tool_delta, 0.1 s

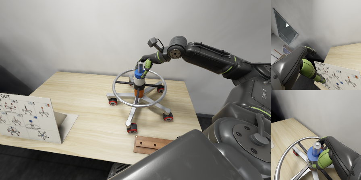R 26 316 419, -46 87 -18, -33 2 94, 54, tips 15 13 125, 24 80 125, 6 83 125, -10 43 56, -22 42 51. L -516 169 185, -25 91 34, 54 42 -73, 96, tips 15 8 124, 24 -102 125, 7 -102 125, -10 -40 66, -22 -39 60. Base. Head -25 48. Camera 631, 0 74 67, 100 0 0

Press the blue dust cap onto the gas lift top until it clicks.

R498500503500500500485t505546485i498476495m499477494r500500500l501499501 L500500500500500500499t500500500i500500501m500500500r500500500l500500500 E500500
